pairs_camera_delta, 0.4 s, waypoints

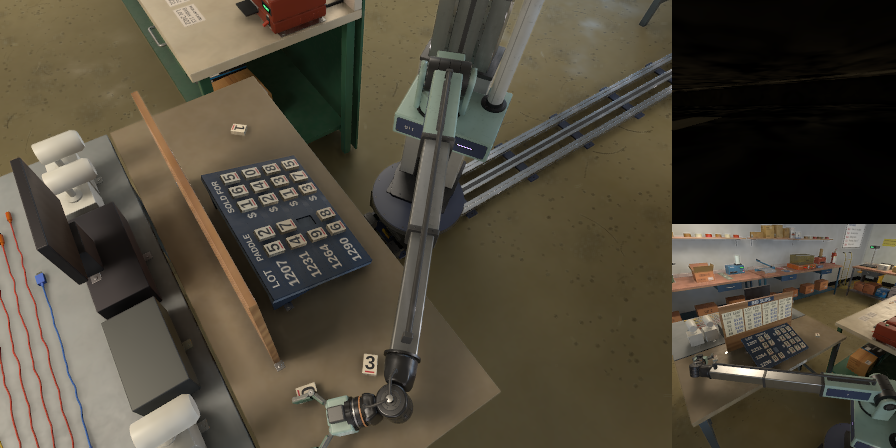R -88 452 983, -93 30 19, 16 83 -53, 96. Base. Camera 1100, 0 -53 -85

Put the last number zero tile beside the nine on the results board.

position x=+8 y=+1 z=+2 rotation rx=-0.4 ry=+0.2 rz=-0.1 | base forward=+0 left=+0 turn_left=+0.0
